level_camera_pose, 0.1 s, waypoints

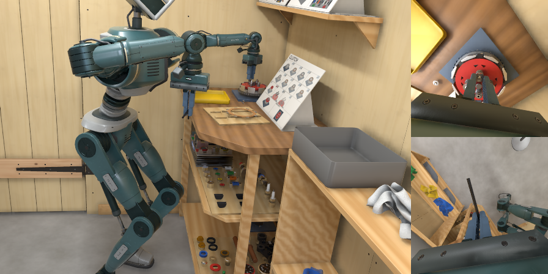R -27 362 1177, 0 100 0, -99 0 17, 4. L 277 441 2152, 0 100 -1, 76 1 65, 16. Base. Camera 1388, 3 35 94, 100 -7 0
R493590544500600500401500517004 L569610788500600499576501565016 B500500500

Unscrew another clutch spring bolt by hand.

R493590544500600500401500517000 L569610788500600500598500480016
